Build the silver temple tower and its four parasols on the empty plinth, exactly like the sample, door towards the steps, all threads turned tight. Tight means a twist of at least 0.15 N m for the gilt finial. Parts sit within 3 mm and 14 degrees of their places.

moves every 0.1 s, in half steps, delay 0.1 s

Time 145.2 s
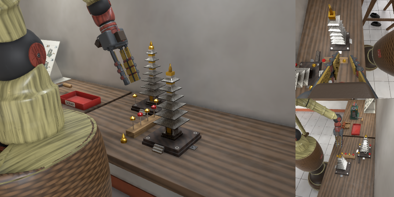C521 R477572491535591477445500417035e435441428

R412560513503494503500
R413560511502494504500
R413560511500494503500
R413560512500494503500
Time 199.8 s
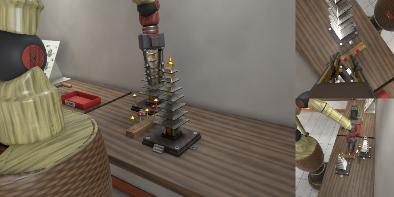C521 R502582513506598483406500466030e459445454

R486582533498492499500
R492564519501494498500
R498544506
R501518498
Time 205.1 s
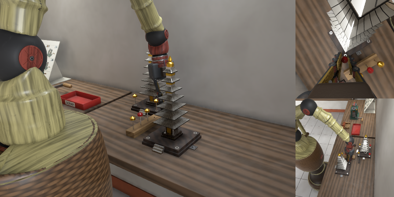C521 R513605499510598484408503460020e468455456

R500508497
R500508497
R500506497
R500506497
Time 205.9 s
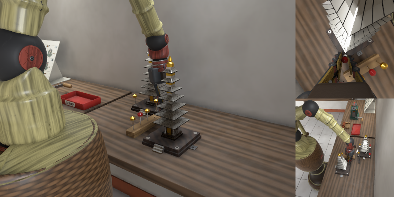C521 R512610500509598484408502461020e470458458

hold
hold
R501496498
hold
R501496498502500501512
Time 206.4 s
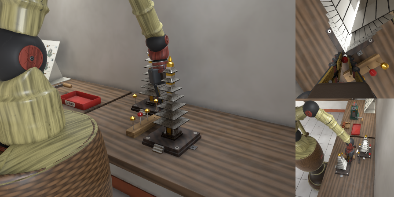C521 R512610500509598484408502461020e470458458

hold
hold
hold
hold
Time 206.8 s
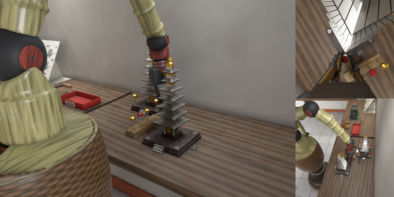C521 R513610500509598485408502461021e470458458

hold
hold
hold
hold
hold
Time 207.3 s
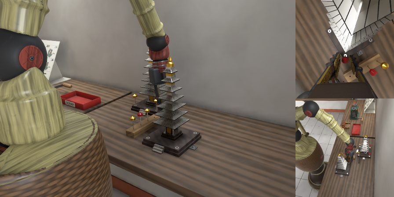C521 R513610500509598485408502461032e470458458

R498496499493500499500
R499496502487500500500
R499496504486500499500
R499496502488502498500
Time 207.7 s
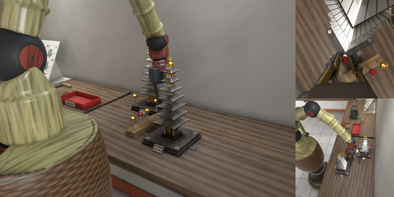C521 R512610500509597479408500461032e470459460

R498494499493502499500
hold
R500496497
R500498497500500500468
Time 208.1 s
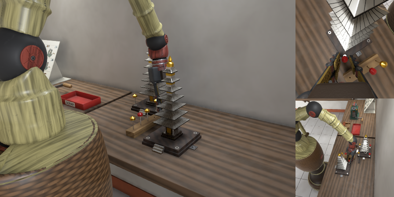C521 R512610501509596474408499461032e470460463

hold
hold
hold
hold
hold
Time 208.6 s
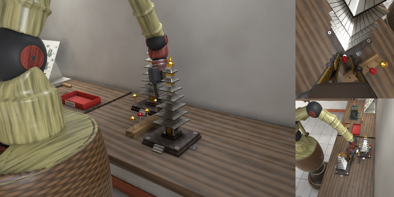C521 R512610501509596474408499461030e470461463

hold
hold
hold
hold
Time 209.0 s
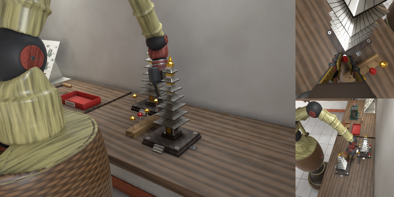C521 R512610501509596474408499461020e470461463

hold
R501494496506500499500
R502492494512500502500
R502490491515500504500
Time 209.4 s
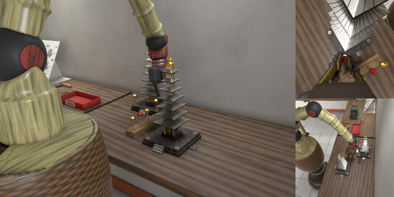C521 R512610500509597476408499461020e470460462

R504494493512500505500
R502498494509500502500
R500502497
hold
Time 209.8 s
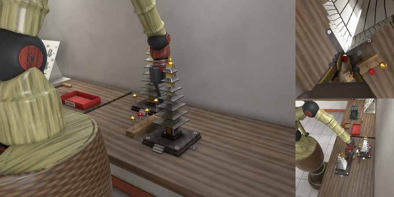C521 R512609499507598484408500461020e470457458

R500500500500500500512
hold
hold
hold
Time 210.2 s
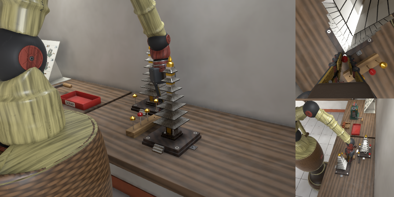C521 R512610500507598484408500461020e471458458

hold
hold
hold
hold
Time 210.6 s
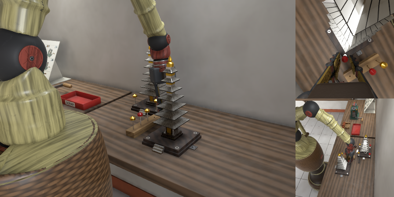C521 R512610500507598484408500461032e471458458

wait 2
R498476499
R495456503500500500504
R487446510502508501500
R473454514506518502500
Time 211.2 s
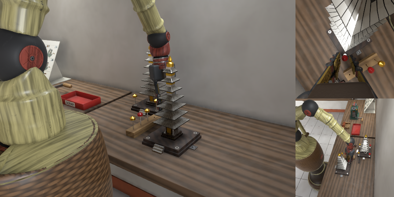C521 R512606500507598484408500461032e469455457

R450464523512538505500
R431472534519554505500
R427488536520558504500
R435506529519552502500
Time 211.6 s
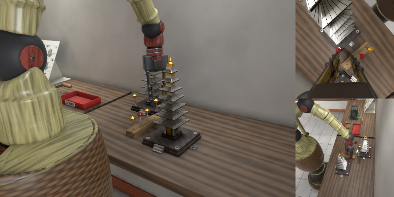C521 R501598506502600492400501491036e462449453

R458522517513534503500
R481530508506516502500
R496520502
hold
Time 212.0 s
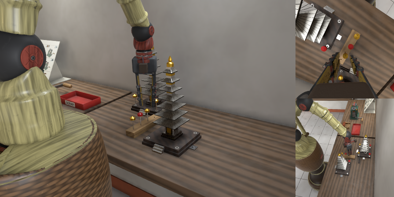C521 R493602510500600499401500511036e460450454

hold
hold
hold
hold
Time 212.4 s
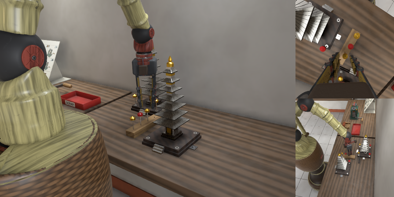C521 R493603510500600499401500511036e460450454

R500512497
R500526497503502500500
R498534496
R498528496503502500464
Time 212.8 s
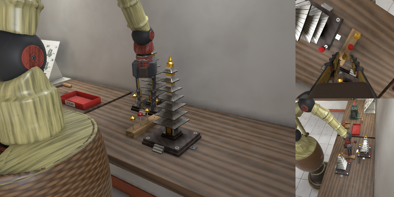C521 R493606510500600500401500512036e461452456

R498516496
R500504497500500500500
hold
hold
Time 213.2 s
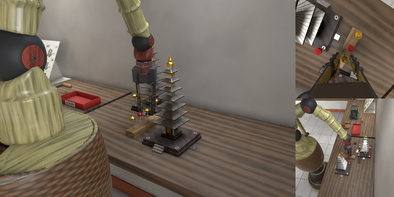C521 R492610510500600501401500513031e462454457

R500498497
hold
hold
hold
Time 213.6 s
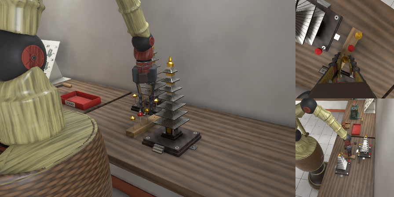C521 R492610510500600500401500513020e462455457

R500480497
R500460497
R499436494
R497422487
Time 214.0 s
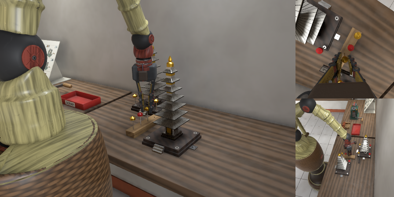C521 R492607510500600501401500513020e461452456

R493412471500502500500
R490410453500506500500
R486418429502508501500
R481432412502510501500
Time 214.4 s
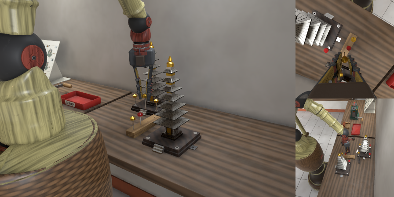C521 R491588503501600502401500515020e453438439

R479444400502512501500
R477448396499512502500
R482454392499512502500
R493460391502514501500
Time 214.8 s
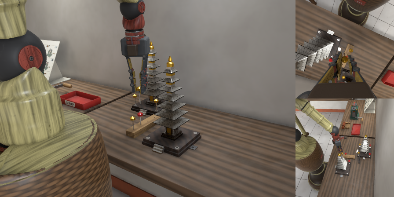C521 R487578486500600504402500522020e446431424

R522476394502516501500
R550496401500518500500
R578520427500518500500
R594538448500514500500
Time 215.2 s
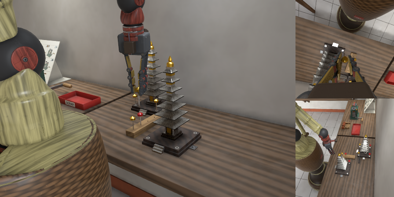C521 R490573464500600506406498533020e439427410

R600550466498512499500
R595558472500512497500
R579564479501510496500
R559572481501508496500
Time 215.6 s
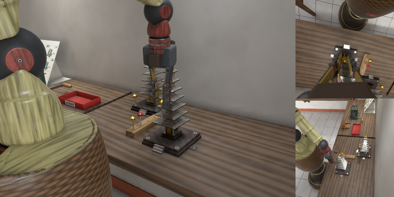C521 R510583457499600507409497542020e454432416

R540576486
R525576492500504497500
R513562497
R503544500
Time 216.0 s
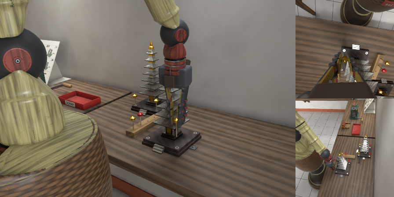C521 R520600454500600507411497546020e471443422

R498522499
R498506499501500498500
hold
hold
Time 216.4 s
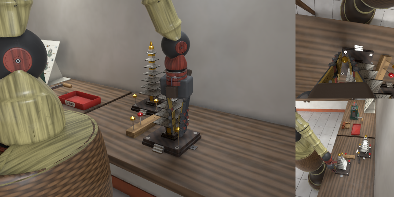C521 R520604454501600507411498546020e473445423

hold
hold
R497498500
hold
